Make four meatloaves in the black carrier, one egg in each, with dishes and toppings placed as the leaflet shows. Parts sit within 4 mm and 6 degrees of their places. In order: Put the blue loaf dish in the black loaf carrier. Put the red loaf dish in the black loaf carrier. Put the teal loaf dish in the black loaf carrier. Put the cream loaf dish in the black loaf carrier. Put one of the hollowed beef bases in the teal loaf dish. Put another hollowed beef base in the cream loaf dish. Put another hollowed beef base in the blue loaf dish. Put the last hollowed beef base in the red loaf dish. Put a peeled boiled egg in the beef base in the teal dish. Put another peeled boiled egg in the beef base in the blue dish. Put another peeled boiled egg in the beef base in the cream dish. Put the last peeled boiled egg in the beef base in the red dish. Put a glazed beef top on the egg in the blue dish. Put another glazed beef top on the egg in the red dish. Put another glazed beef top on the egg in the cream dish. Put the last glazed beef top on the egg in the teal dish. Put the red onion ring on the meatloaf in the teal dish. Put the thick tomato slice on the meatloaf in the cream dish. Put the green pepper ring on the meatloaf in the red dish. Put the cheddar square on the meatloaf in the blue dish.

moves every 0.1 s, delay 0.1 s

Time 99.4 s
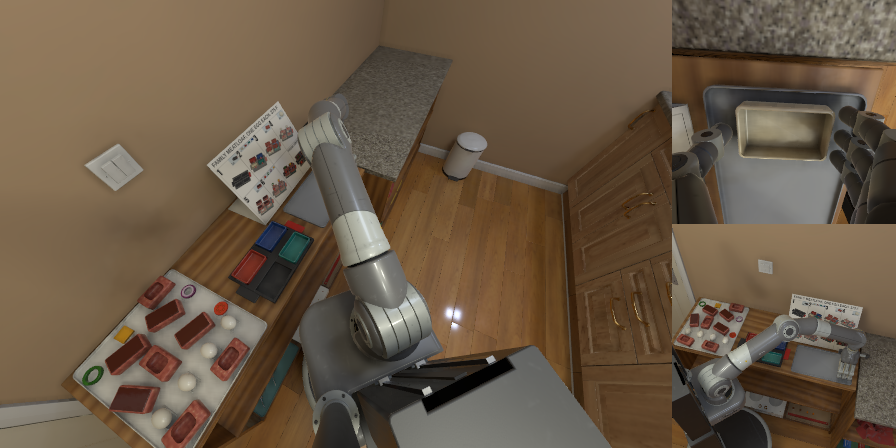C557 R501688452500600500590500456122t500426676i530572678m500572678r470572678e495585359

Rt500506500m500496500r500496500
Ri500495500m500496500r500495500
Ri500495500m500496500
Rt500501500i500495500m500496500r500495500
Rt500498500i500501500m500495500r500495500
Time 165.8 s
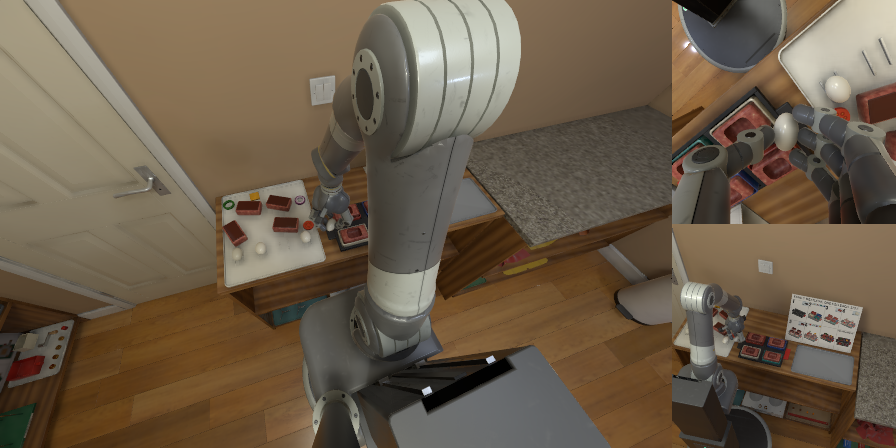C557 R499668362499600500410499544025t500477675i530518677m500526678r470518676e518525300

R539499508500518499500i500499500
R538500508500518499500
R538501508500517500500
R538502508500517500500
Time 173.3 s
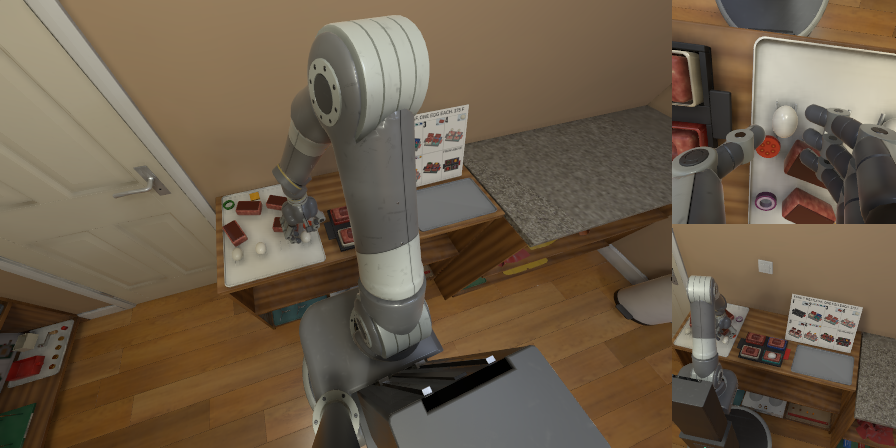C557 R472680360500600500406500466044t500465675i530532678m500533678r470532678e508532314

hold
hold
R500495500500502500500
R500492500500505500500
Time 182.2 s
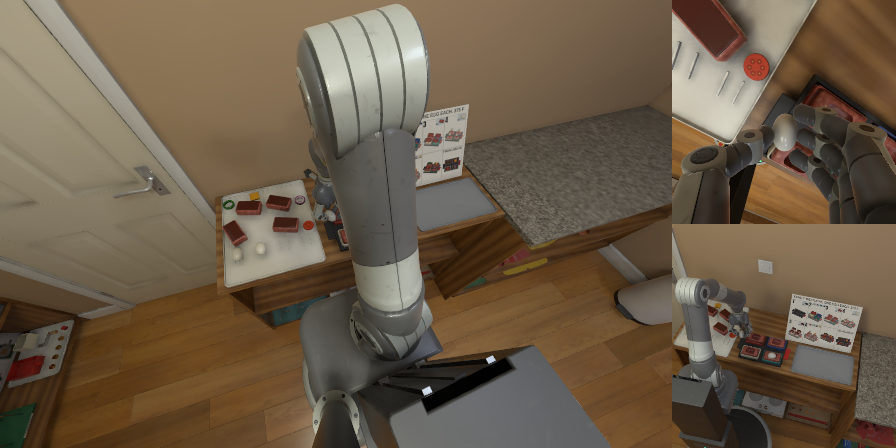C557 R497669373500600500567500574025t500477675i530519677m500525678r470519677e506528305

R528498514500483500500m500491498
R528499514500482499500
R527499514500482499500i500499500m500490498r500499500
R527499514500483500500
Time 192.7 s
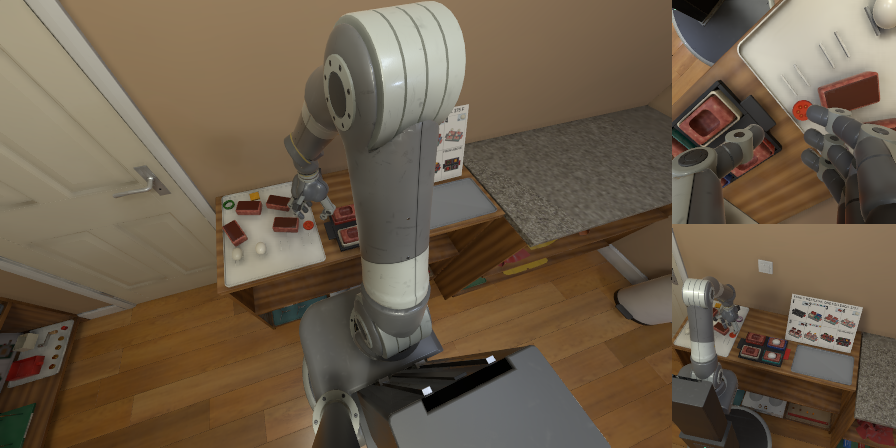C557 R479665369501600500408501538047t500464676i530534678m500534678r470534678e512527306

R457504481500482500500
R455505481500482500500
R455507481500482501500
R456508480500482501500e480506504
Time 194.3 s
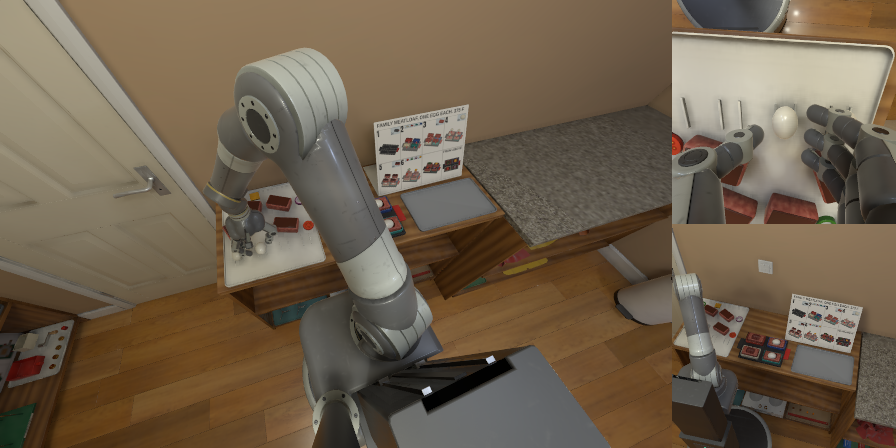C557 R431681348500600500404500471047t500464676i530534678m500534678r470534678e488538314

R500504500
R500508500
R500512501
R500513501
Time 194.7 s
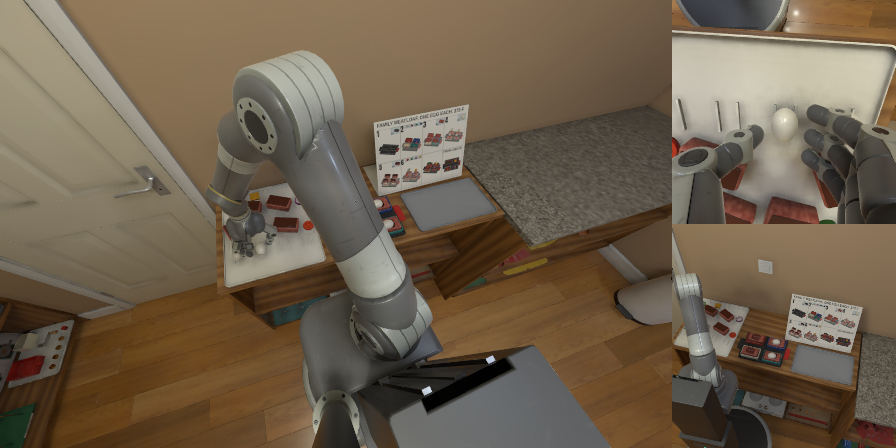C557 R431683349500600500404500471047t500464676i530534678m500534678r470534678e487539315

R500510500
R500506500
hold
hold
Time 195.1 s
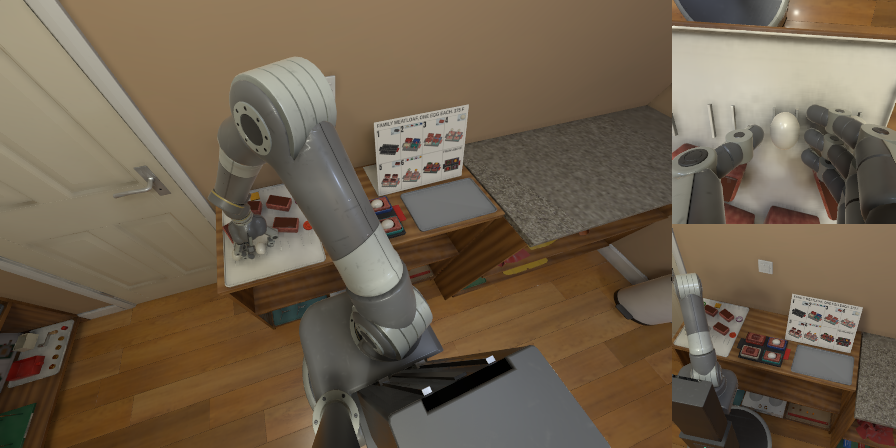C557 R431687349500600500404500471047t500464676i530534678m500534678r470534678e485541317

hold
Rt500508500i500492500m500492500r500492500
Rt500512500i500488500m500489500r500489500
Ri500488500m500489500r500489500
Rt500501500i500499500m500500501r500500501
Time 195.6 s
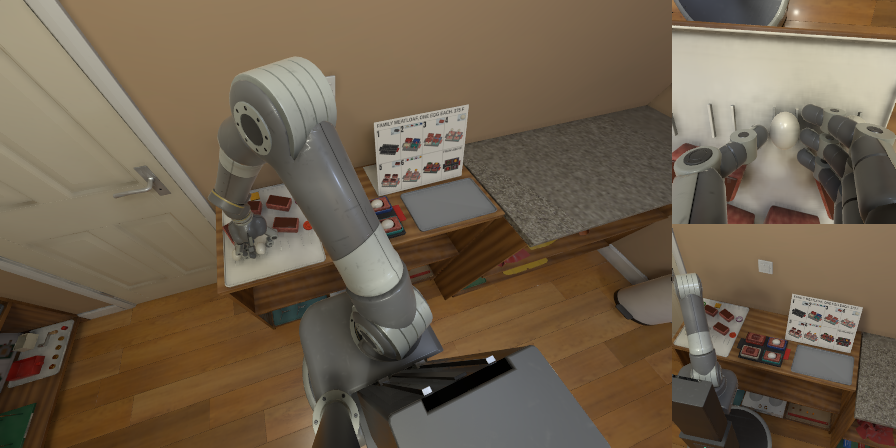C557 R431687349500600500404500471033t500471676i530526678m500528678r470527678e485541317

Rt500500499i500502499m500500499r500502500
Rt500504498i500501499m500498499r500501499
Rt500507497i500498498m500496498r500498498
Ri500498499
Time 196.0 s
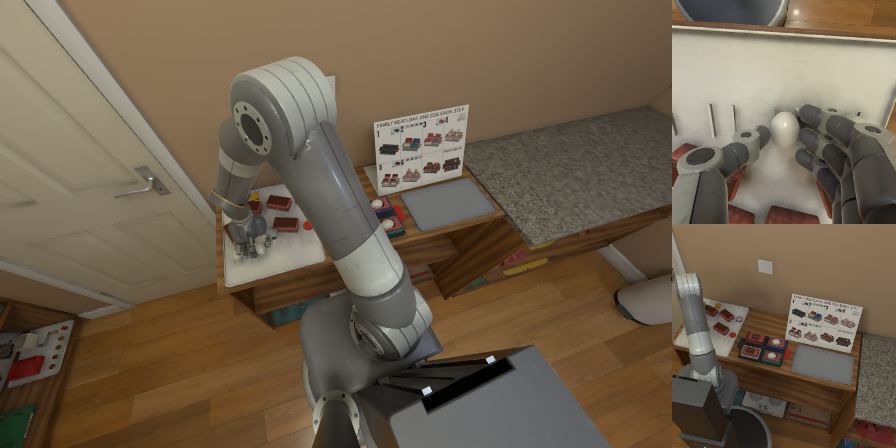C557 R431687349500600500404500471031t500473675i530525677m500528678r470526678e485541317

Rt500507499i500496500m500494499r500496500
R500499499
R500497499t500505499r500498500
R500494500t500506499i500497500m500492499r500497500
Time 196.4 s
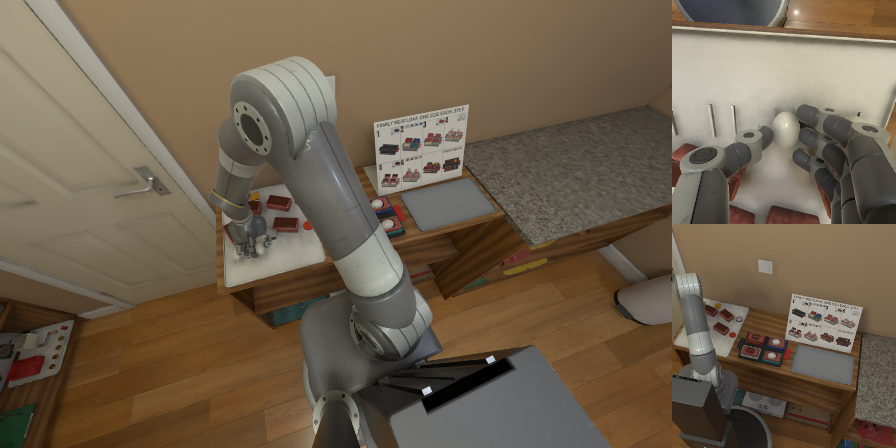C557 R431687348500600500404500471028t500476675i530522677m500528678r470522677e485541317

R502489501500501500500m500491498
R504483501500502500500m500491498
R510479501500505500500t500506498i500498499m500490497r500498499
R518478502500509500500t500507498
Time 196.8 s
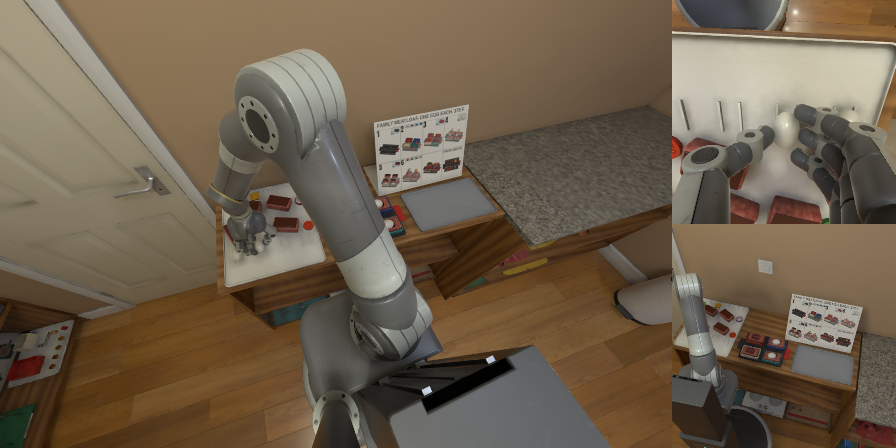C557 R432681349500600500404500474027t500477675i530519677m500527679r470520677e488539315

R526480504500513500500i500498500r500498500
R531484505499516500500
R533487506499518500500
R534489506500518499500i500499500m500490497
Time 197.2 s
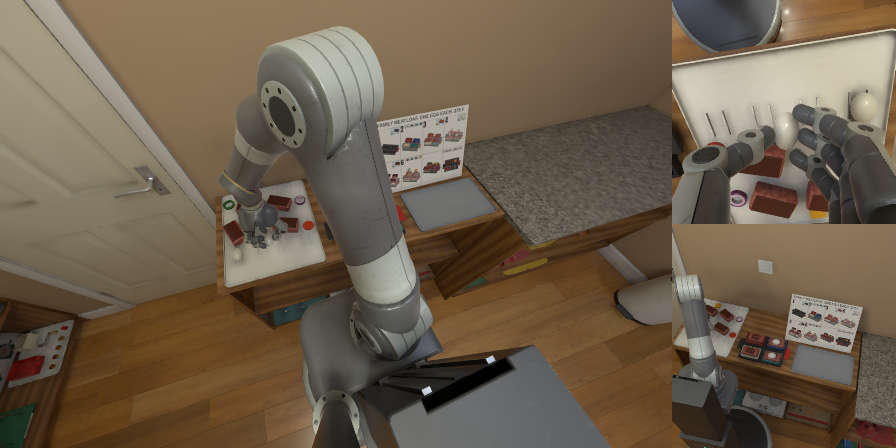C557 R444673350499600500400499495025t500478675i530518677m500527678r470518677e496532309

R534491505500517499500m500489498r500499500
R534493505500518500500
R534495506500518500500
R534496506499517499500
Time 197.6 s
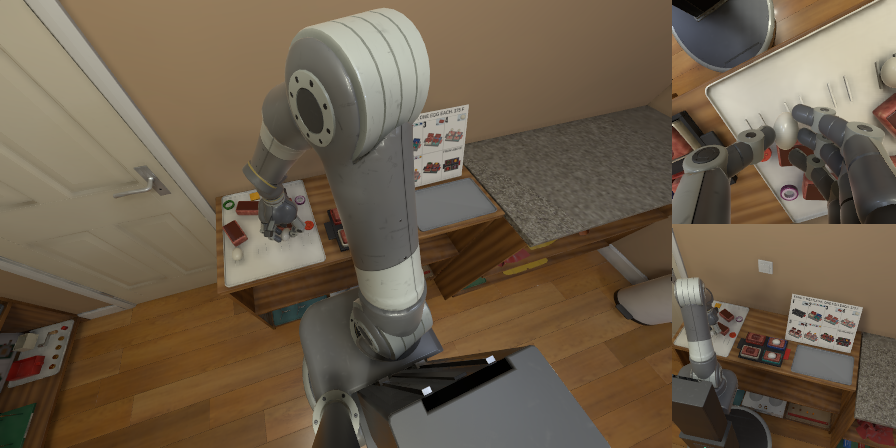C557 R460669353499600500403499523024t500478675i530517677m500526679r470517677e505528303

R534497505499517499500
R534498505500518499500
R534498505500517500500
R534498506500517500500
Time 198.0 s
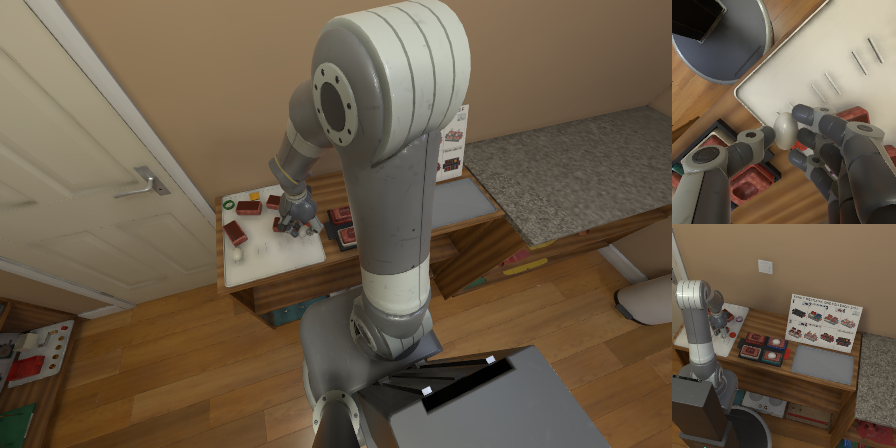C557 R475668355500600500413500548024t500478675i530517677m500526679r470517677e510526300

R534499506500518499500
R533500505500518499500
R533502505500517499500
R534502505500517500500
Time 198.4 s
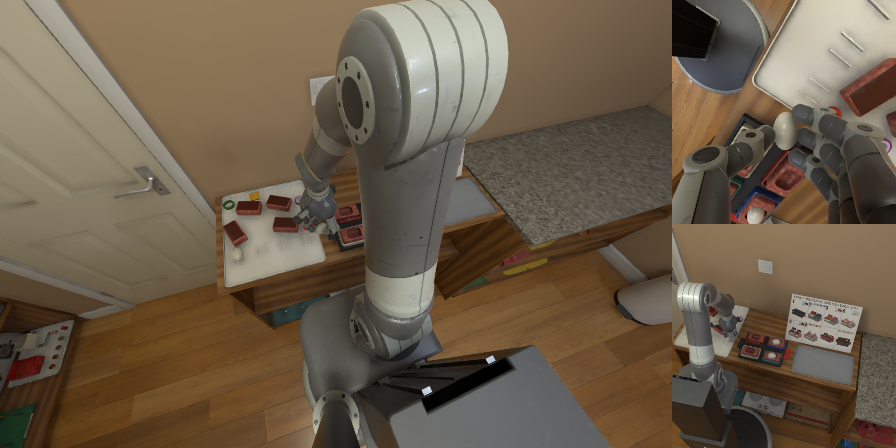C557 R490668357500600500429500571024t500478675i530517677m500525679r470517677e515524298

R534503505500518500500
R534504505500518499500
R532506506500516499500
R529507505500515500500
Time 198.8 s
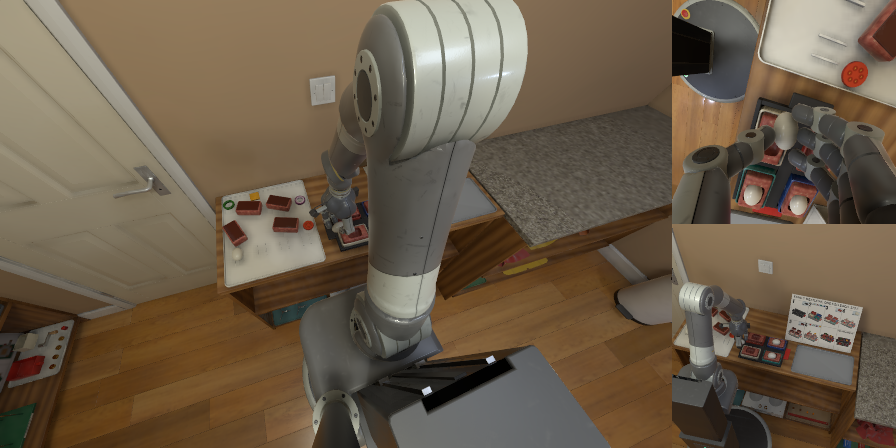C557 R505670360500600500451500587024t500478675i530517677m500525679r470517677e518524298

R526508504500513500500
R522509503500511499500i500499500m500489497r500499500
R515510502500508499500
R510510501501505499500
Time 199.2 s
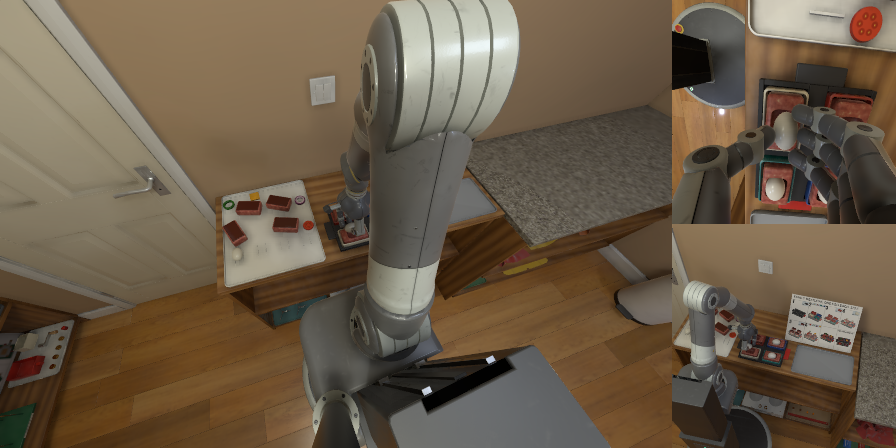C557 R516673361500600499468500595024t500478675i530517677m500525679r470517677e519525302

R506508501501503500500
R502504500500501500500
hold
hold
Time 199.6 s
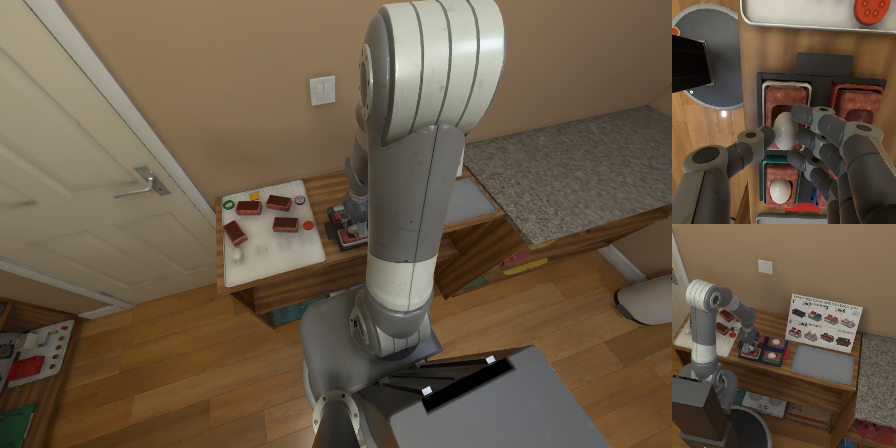C557 R518676362500600500472500596024t500478675i530516677m500525679r470516677e519526305

R500499500
R500501500
R500505500
R500509499500500499500
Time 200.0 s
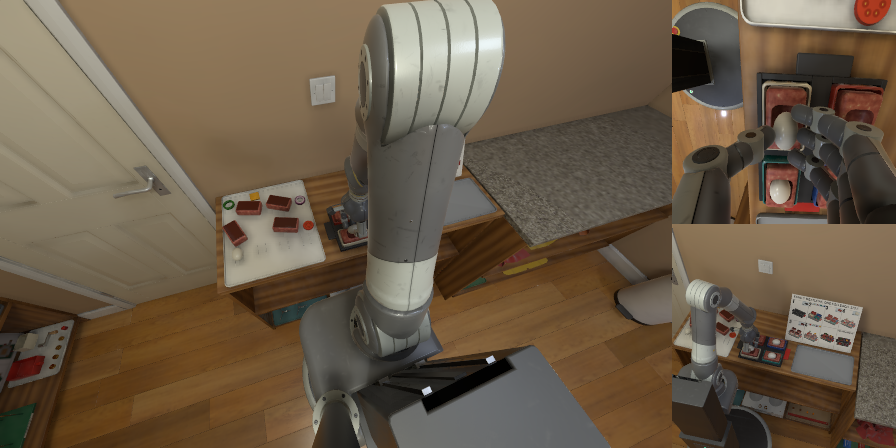C557 R518677362500600500472500596024t500478675i530516677m500525679r470516677e519526305

R500511499
R500510500
R500507500
R500503500
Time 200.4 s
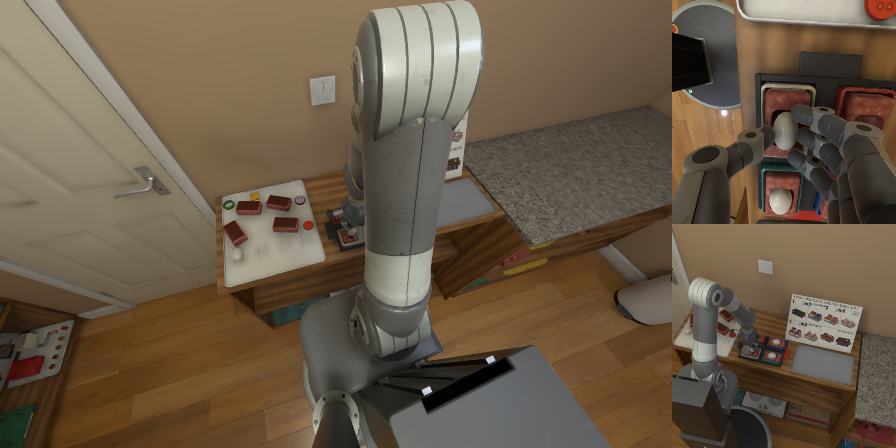C557 R518681361501600500472501596024t500478675i530516677m500525679r470516677e518528309

R500501500
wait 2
Rt500503499m500494498
R500500500500501500500t500501500m500501500
Rt500498500i500502500m500502500r500502500
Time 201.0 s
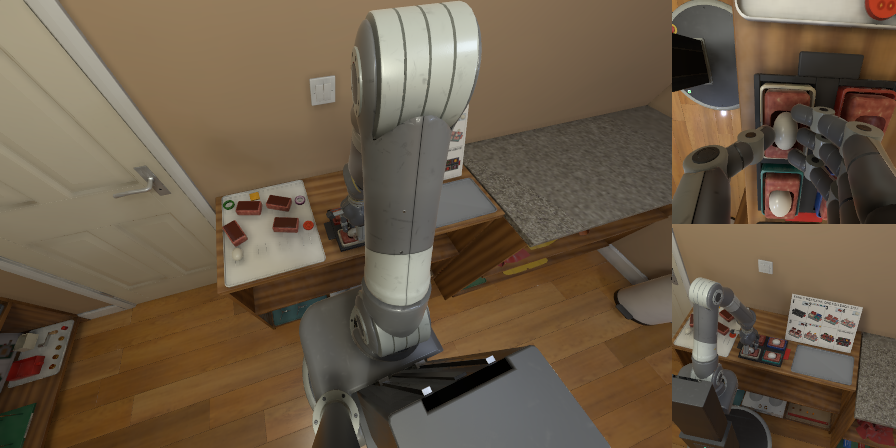C557 R518682361501600500472500596024t500478675i530516677m500525679r470516677e518528310

Rt500498500i500503500m500503500r500503500
hold
Rm500501500
Rm500501500
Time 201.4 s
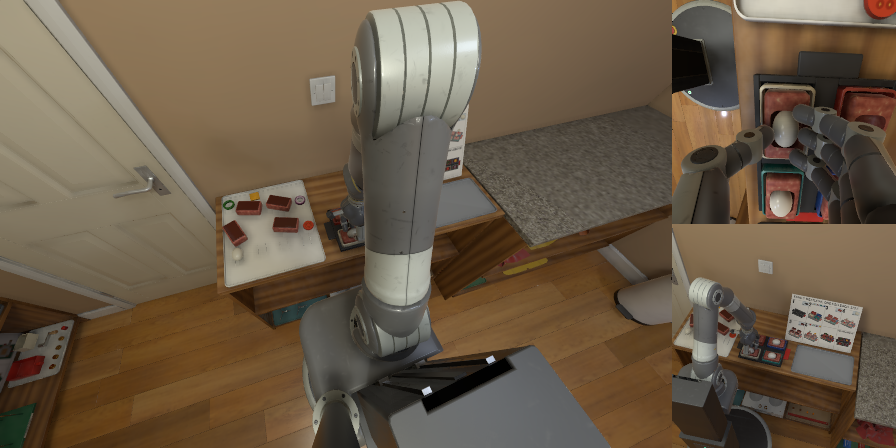C557 R518682361501600500473500596028t500476675i530519677m500527679r470519677e518528310

hold
Rt500497500i500505500m500504500r500505500
Rt500491501i500512501m500510500r500512501
Rt500491500i500512501m500510499r500512501
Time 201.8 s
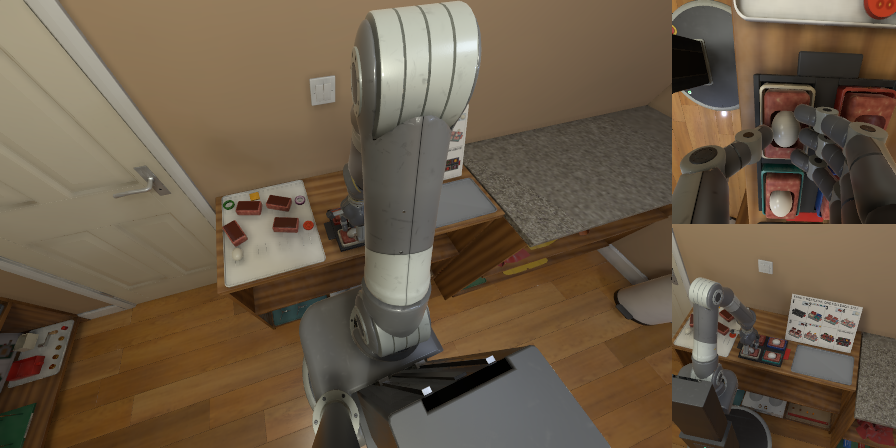C557 R518682361501600500473500596031t500474675i530521677m500529679r470521677e518528310

hold
Rt500496500m500499499
Rm500496500
Rr500501500
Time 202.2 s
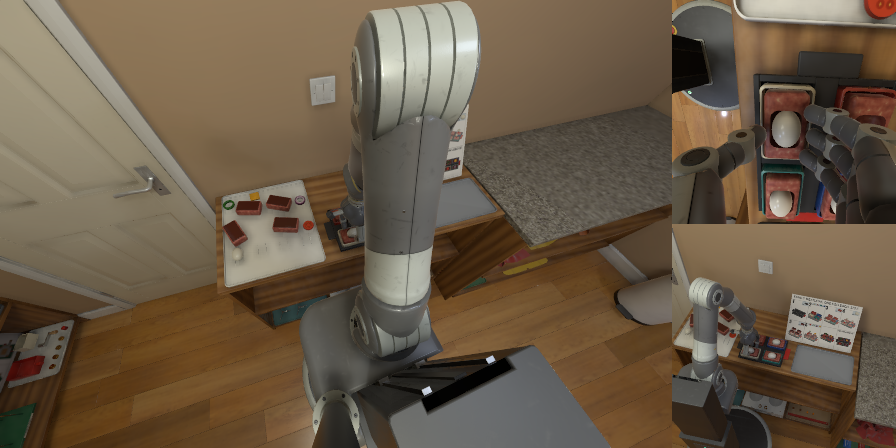C557 R518682361501600500473500596046t500467675i530531678m500536678r470531678e518528310

Rt500499500i500501500
hold
R500499500t500497500i500503500m500501500r500502500
R500494500t500498500
R499487500500500501500
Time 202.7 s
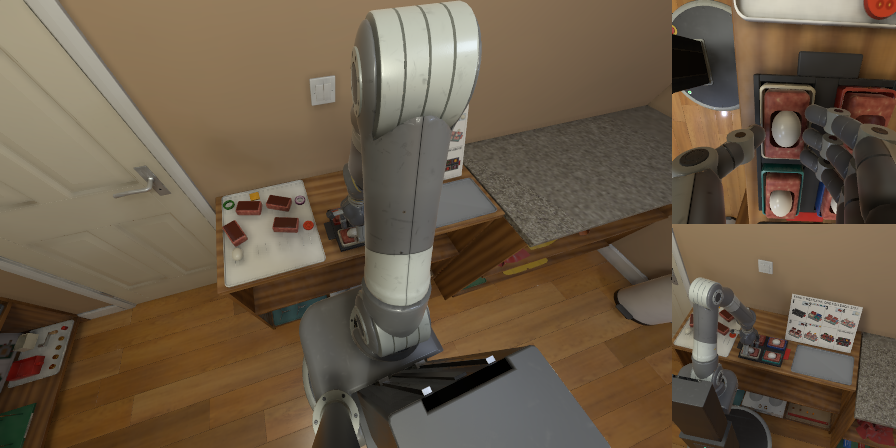C557 R518681361501600500473500596045t500465676i530533678m500533678r470533678e518528310

R491483498500497501500
R482483496500493500500
R472486495500488500500
R466490494500485500500
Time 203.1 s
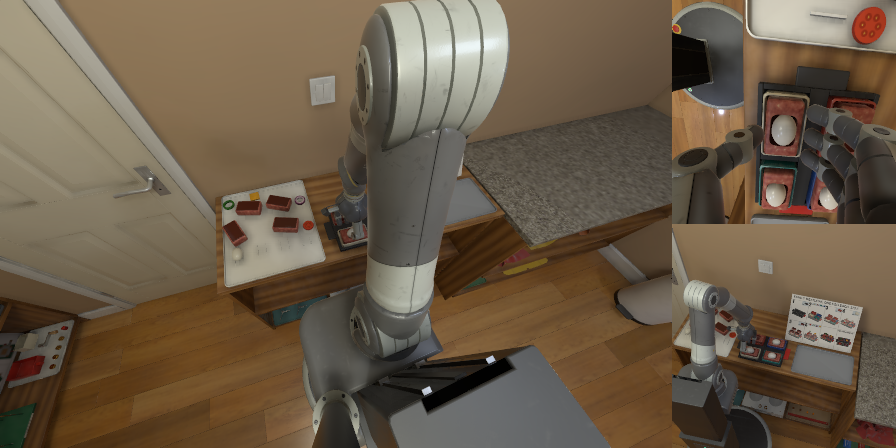C557 R512674360500600500465500594046t500464676i530534678m500534678r470534678e518526303

R463492493500484500500
R461494493499484500500
R460495493499483500500
R460496493500483500500
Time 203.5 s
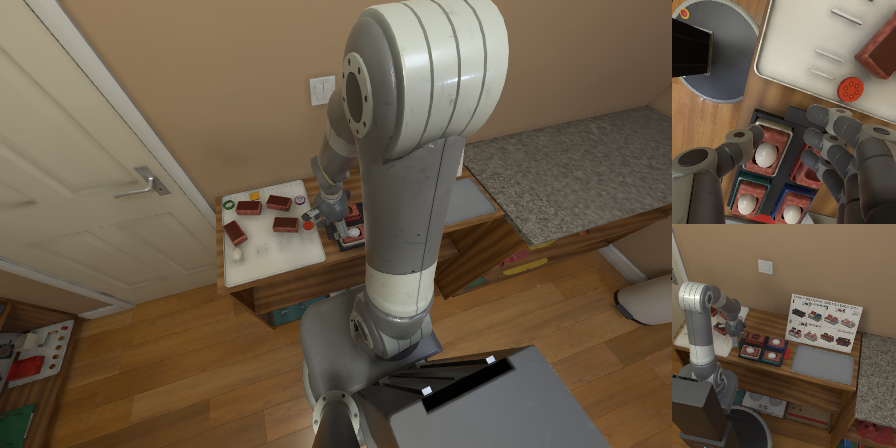C557 R495671357501600500443500582046t500464676i530534678m500534678r470534678e516525299

R460497493500483501500
R460498492500483501500
R460499493500483501500
R460499493499484500500
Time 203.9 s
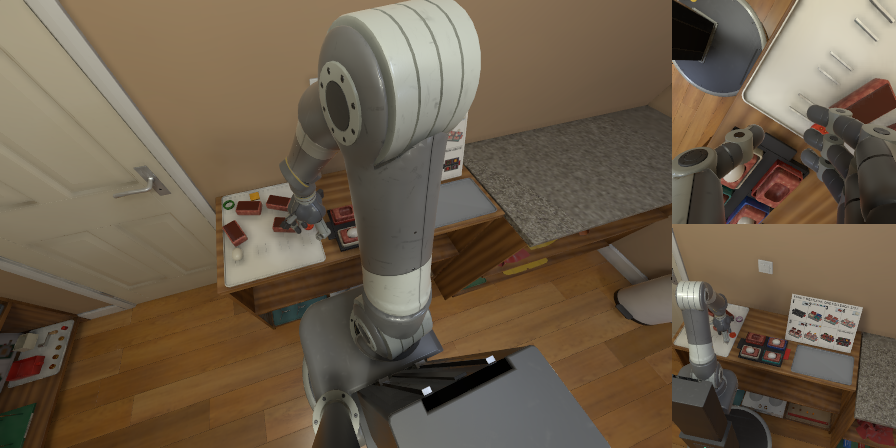C557 R477670354500600501423500564046t500464676i530534678m500534678r470534678e512525299

R460500493500483500500
R460501492500483501500
R461501492500483501500
R461501493500483501500
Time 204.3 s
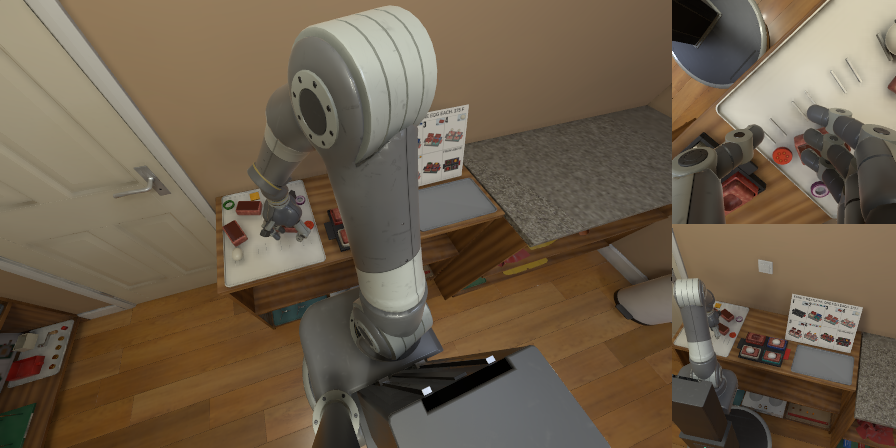C557 R459670351501600500409500542046t500464676i530534678m500534678r470534678e505527302

R460502493500484501500
R460502493500483500500e480509506
R460503493500483500500e479510506
R460504493500483501500e480510508
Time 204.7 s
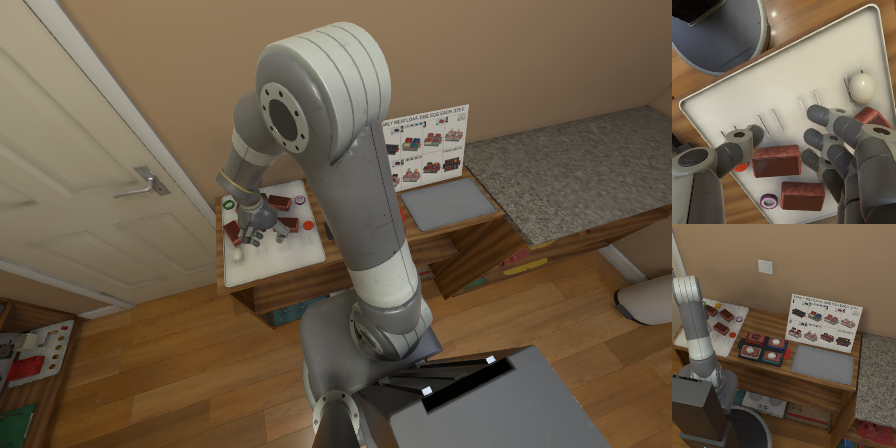C557 R441670348501600500401501516046t500464676i530534678m500534678r470534678e497531305

R461506493500483501500
R461507493500484501500
R463508493500485501500
R466509494500485500500
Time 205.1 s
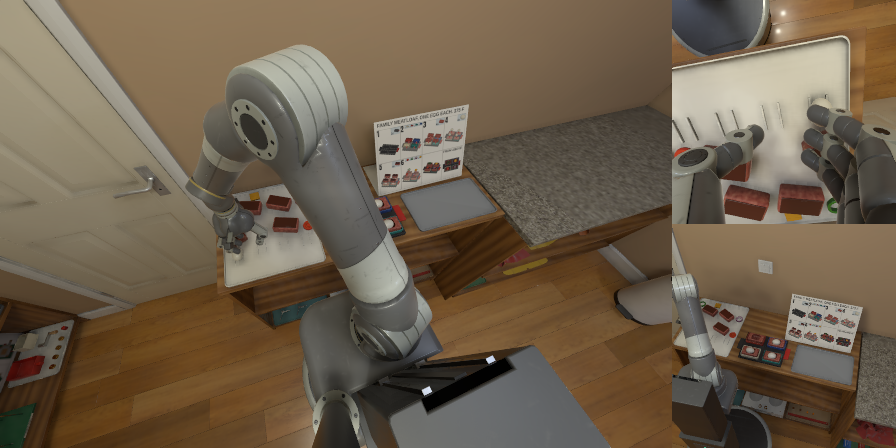C557 R424674345500600500400500491046t500464676i530534678m500534678r470534678e488536309

R472511495500487500500
R478512496500491501500
R486512497500494501500
R493510498
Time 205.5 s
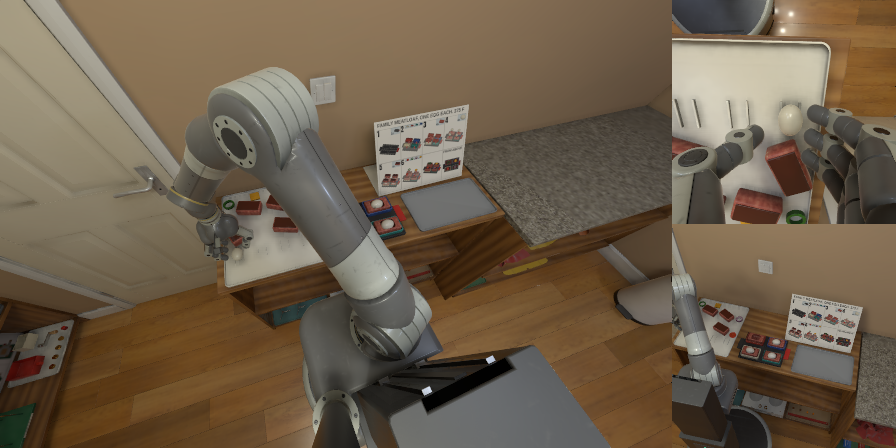C557 R412679343501600500404501474046t500464676i530534678m500534678r470534678e480543313

R497506499
hold
hold
hold
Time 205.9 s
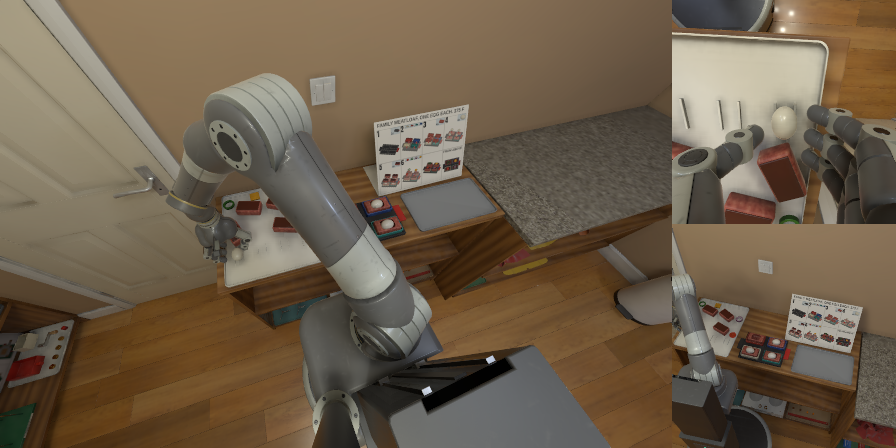C557 R411681343500600500404500472046t500464676i530534678m500534678r470534678e477545314

R501500500500499500500
hold
R500504500
R500508500
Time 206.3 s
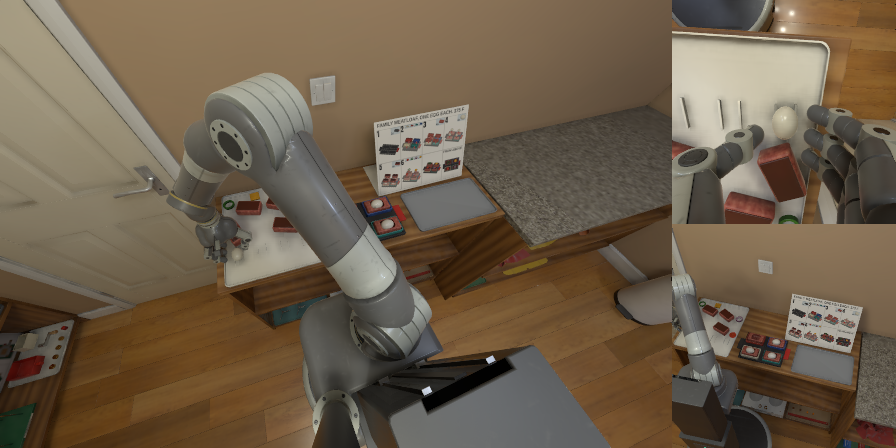C557 R411681343500600500404500471046t500464676i530534678m500534678r470534678e477544314

R500511501
R500512501
R500510500
R501506499
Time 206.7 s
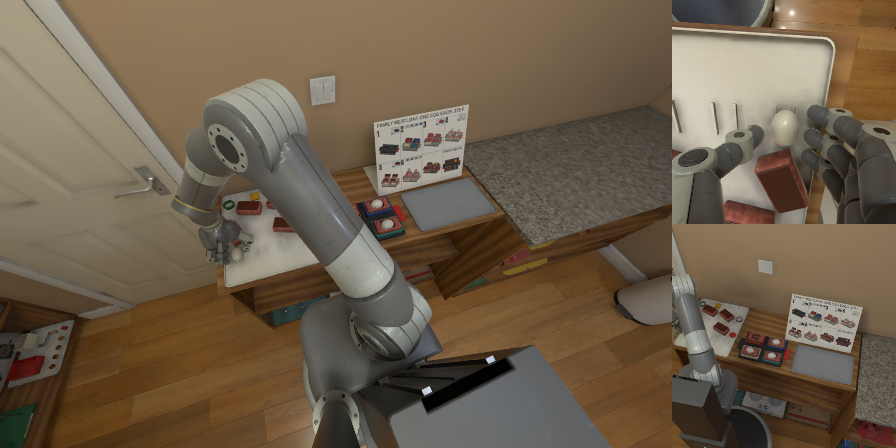C557 R411685343500600500404500471046t500464676i530534678m500534678r470534678e475547316

R501502500
hold
hold
R500500500
Rt500504500i500497500m500496500r500496500
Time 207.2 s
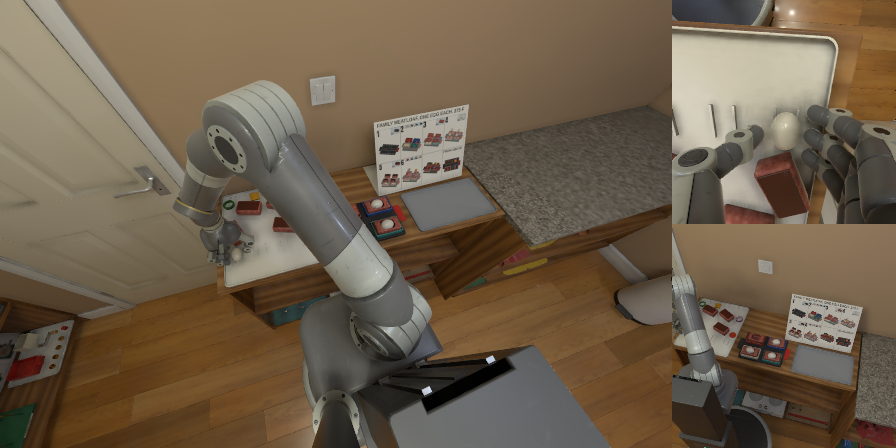C557 R411687343500600500404500471046t500464676i530534678m500534678r470534678e475547316

Rt500511500i500489500m500488500r500489500
Rt500511500r500489500
Rt500511500i500489500m500489500r500489500
Rt500499500i500502500m500500499r500502500
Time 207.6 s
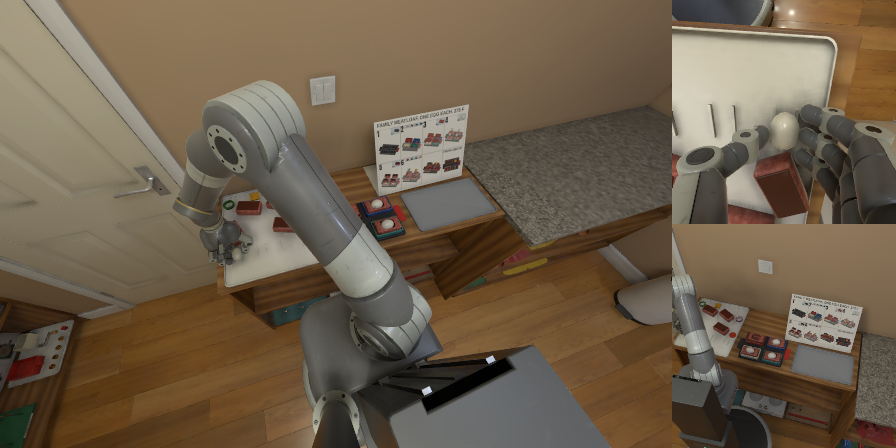C557 R411687343500600500404500471031t500472676i530525678m500527679r470524678e475547316

Rt500501499i500503500m500498499r500503500
Rt500504497i500502499m500496497r500502499
Rt500506497m500496498r500499499
R500500500t500508498i500496499m500493499r500495499
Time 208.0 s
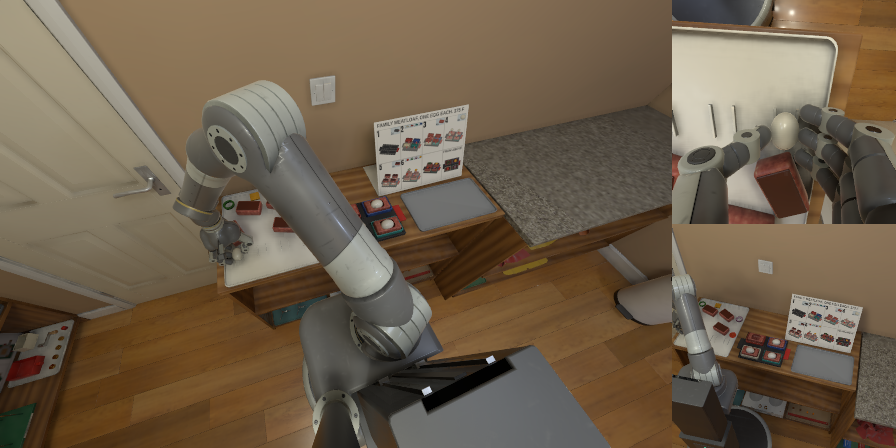C557 R411687343500600500404500471030t500474675i530526677m500527678r470525677e475547316

R500499500m500493499
R500498500
R500495500i500498500m500491498
R500492500500501500500t500506499i500498500m500490498r500499500
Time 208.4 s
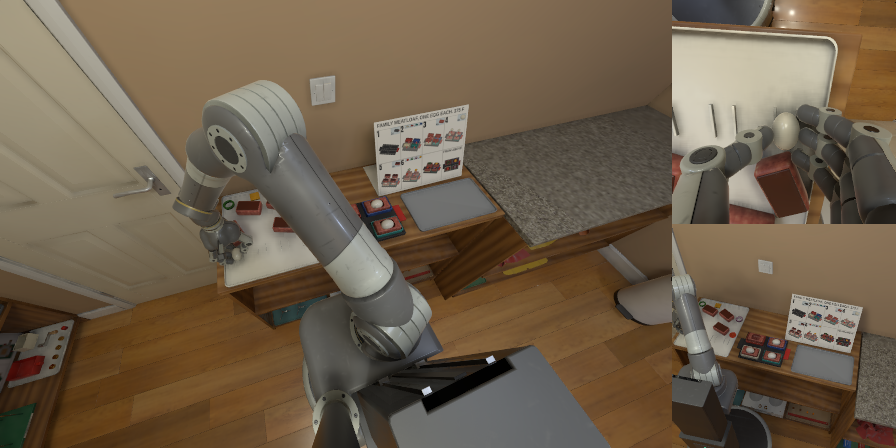C557 R411687343500600500404500471028t500476675i530523677m500527678r470521677e475547316

R503486501500502500500i500498500r500499500
R507481503500503500500i500498500r500498500
R516478507500507500500t500507498i500498500m500490497
R524479511500511500500r500498500
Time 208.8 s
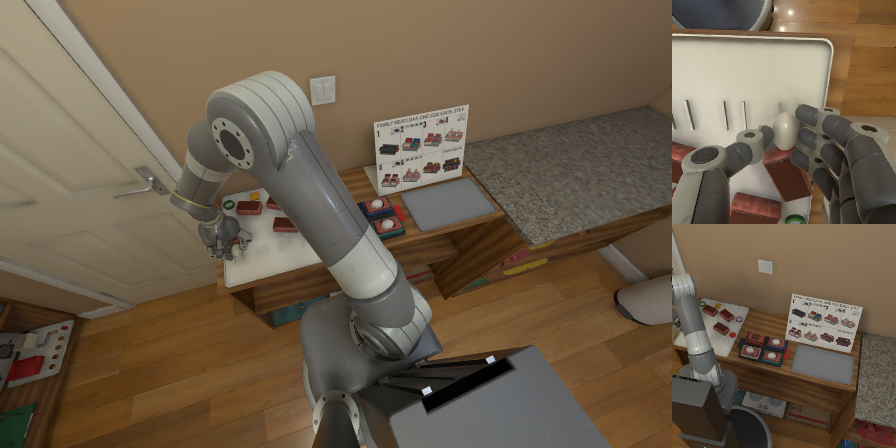C557 R413680344500600500403500475026t500477675i530521677m500526679r470519677e478544314

R532482514500514500500
R538485517500517500500t500507498i500499500m500490497
R540488518499518500500r500499500
R539490518499517499500i500499500m500489497
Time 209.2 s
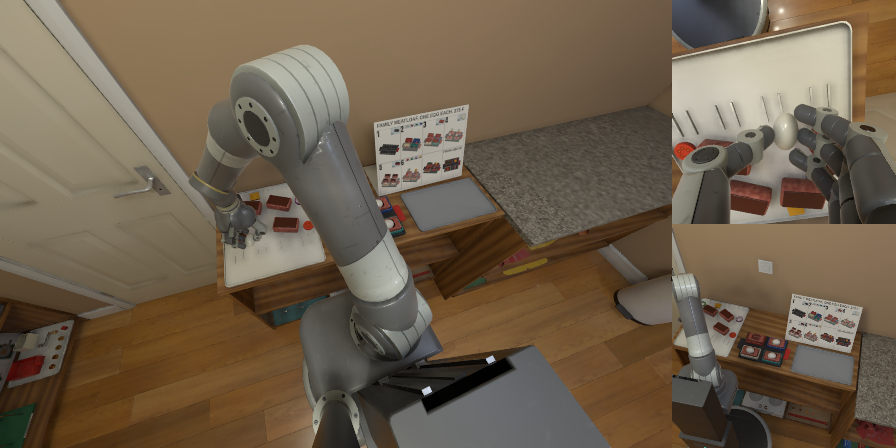C557 R428672350499600500400499499025t500477675i530519677m500526678r470518677e488537311

R538493518500517499500
R538494517500518500500
R540495517500518500500
R540496518500517499500
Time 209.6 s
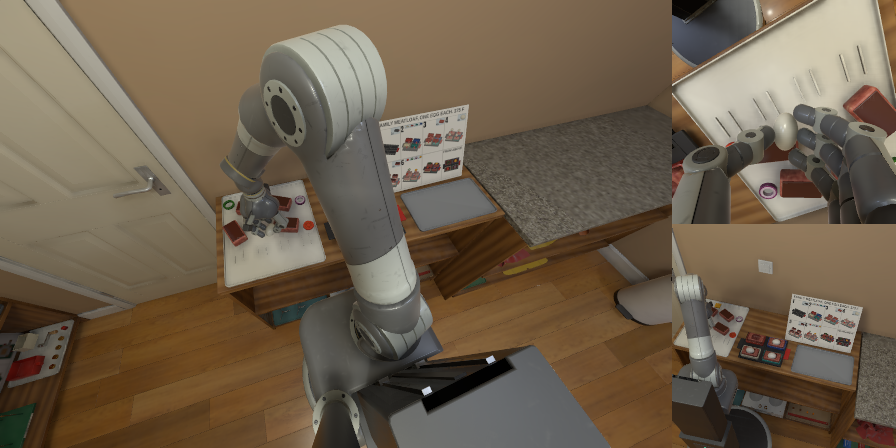C557 R446669358499600500403499526024t500478675i530519677m500525678r470517677e497532309

R539497518500518499500
R538498517500518499500
R539498517500517500500
R539499517500517500500
